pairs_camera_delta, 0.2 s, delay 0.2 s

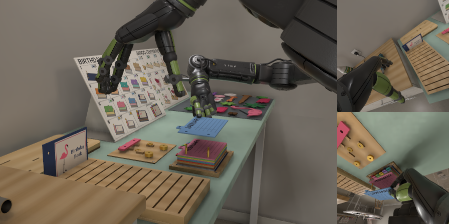R 91 15 1035, -5 36 -93, 18 92 34, 0, tips 14 42 124, 16 53 125, 6 46 63, -10 42 56, -22 41 51. L -39 -40 565, -2 97 23, 96 8 -27, 96, tips 15 12 123, 21 -106 124, 4 -106 125, -13 -107 122, -28 -104 102. Base. Camera 331, 2 -97 -23

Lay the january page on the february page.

R: position x=+0 y=+13 z=+2 rotation rx=-0.4 ry=+0.1 rz=-0.8 thumb thumb_x=+5 thumb_y=+23 thumb_z=-10 index index_x=+5 index_y=-24 index_z=-12 middle middle_x=+0 middle_y=+0 middle_z=+0 ring ring_x=+0 ring_y=+1 ring_z=-1 little little_x=+0 little_y=+1 little_z=+0 | L: position x=+0 y=+0 z=+0 | base forward=+0 left=+0 turn_left=+0.0
